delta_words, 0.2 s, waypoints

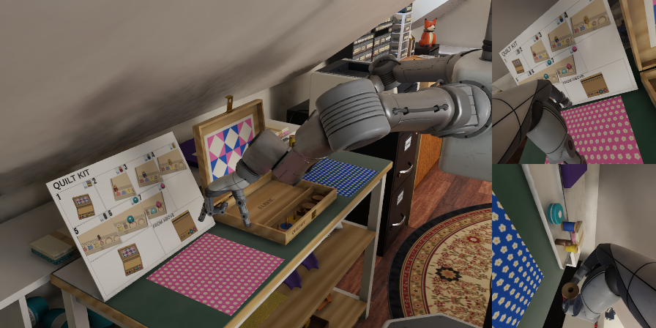R 287 650 1724, 59 59 55, -69 0 73, 14, tips 15 30 134, 17 72 135, 7 48 70, -11 45 62. L -56 619 1072, 0 100 0, 99 0 -16, 73, tips 9 10 133, 17 -111 135, 7 -47 81, -11 -43 72. Base. Camera 738, 0 40 92, 100 0 0

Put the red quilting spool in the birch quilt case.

R left 15 up 20 near 42 tipnear 6 ccw 2 tipleft 2 close 14t500511497i501489497m500501498r500501499 L right 0t500500500i500498500m500500500r500500501 B500500500
